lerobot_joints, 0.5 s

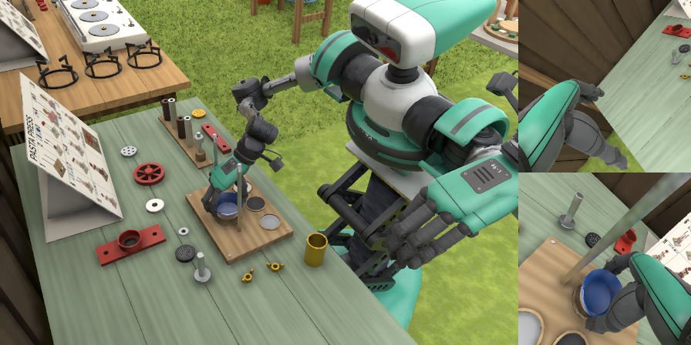R joints 65 40 -57 122 33 -94 63, 512 -90 824, 0 0 -100, 100 -1 0, 73, tips 15 2 125, 24 90 125, 7 90 125, -10 43 56, -22 41 51. L joints 104 66 -29 90 86 -115 4, 459 398 1185, 0 0 -100, -95 30 0, 96, tips 15 12 123, 21 -106 124, 4 -106 125, -13 -107 122, -28 -104 102. Torso joints 156. Base. Camera 836 561 1592, -40 -63 -67, -86 51 3
{"right_j1.pos": 64.6, "right_j2.pos": 39.9, "right_j3.pos": -57.1, "right_j4.pos": 122.4, "right_j5.pos": 32.5, "right_j6.pos": -94.2, "right_j7.pos": 63.3, "right_grip.pos": 76, "right_thumb_x.pos": 15.2, "right_thumb_y.pos": 2.4, "right_thumb_z.pos": 124.7, "right_index_x.pos": 23.6, "right_index_y.pos": 89.9, "right_index_z.pos": 125.2, "right_middle_x.pos": 6.5, "right_middle_y.pos": 90.2, "right_middle_z.pos": 125.1, "right_ring_x.pos": -10.1, "right_ring_y.pos": 43.4, "right_ring_z.pos": 55.5, "right_little_x.pos": -21.9, "right_little_y.pos": 41.4, "right_little_z.pos": 51.0, "left_j1.pos": 104.5, "left_j2.pos": 65.8, "left_j3.pos": -28.6, "left_j4.pos": 90.1, "left_j5.pos": 86.0, "left_j6.pos": -115.0, "left_j7.pos": 3.9, "left_grip.pos": 100, "left_thumb_x.pos": 15.1, "left_thumb_y.pos": 12.0, "left_thumb_z.pos": 123.1, "left_index_x.pos": 21.1, "left_index_y.pos": -105.7, "left_index_z.pos": 124.2, "left_middle_x.pos": 4.0, "left_middle_y.pos": -106.2, "left_middle_z.pos": 125.3, "left_ring_x.pos": -12.5, "left_ring_y.pos": -106.9, "left_ring_z.pos": 121.5, "left_little_x.pos": -28.1, "left_little_y.pos": -104.4, "left_little_z.pos": 102.2, "t1.pos": 156.2, "forward.pos": 0.0, "left.pos": 0.0, "turn_left.pos": 0.0}

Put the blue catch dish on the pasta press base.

{"right_j1.pos": 64.1, "right_j2.pos": 39.7, "right_j3.pos": -57.9, "right_j4.pos": 122.3, "right_j5.pos": 31.6, "right_j6.pos": -94.1, "right_j7.pos": 63.3, "right_grip.pos": 60, "right_thumb_x.pos": 15.9, "right_thumb_y.pos": 17.0, "right_thumb_z.pos": 125.3, "right_index_x.pos": 22.9, "right_index_y.pos": 82.1, "right_index_z.pos": 125.6, "right_middle_x.pos": 6.5, "right_middle_y.pos": 82.5, "right_middle_z.pos": 124.2, "right_ring_x.pos": -10.3, "right_ring_y.pos": 43.7, "right_ring_z.pos": 55.3, "right_little_x.pos": -21.1, "right_little_y.pos": 40.6, "right_little_z.pos": 51.5, "left_j1.pos": 104.4, "left_j2.pos": 65.8, "left_j3.pos": -28.6, "left_j4.pos": 90.1, "left_j5.pos": 86.0, "left_j6.pos": -115.0, "left_j7.pos": 3.8, "left_grip.pos": 100, "left_thumb_x.pos": 15.1, "left_thumb_y.pos": 12.0, "left_thumb_z.pos": 123.1, "left_index_x.pos": 21.1, "left_index_y.pos": -105.7, "left_index_z.pos": 124.2, "left_middle_x.pos": 4.0, "left_middle_y.pos": -106.2, "left_middle_z.pos": 125.3, "left_ring_x.pos": -12.5, "left_ring_y.pos": -106.9, "left_ring_z.pos": 121.5, "left_little_x.pos": -28.1, "left_little_y.pos": -104.4, "left_little_z.pos": 102.2, "t1.pos": 156.2, "forward.pos": -0.1, "left.pos": -0.1, "turn_left.pos": 0.0}
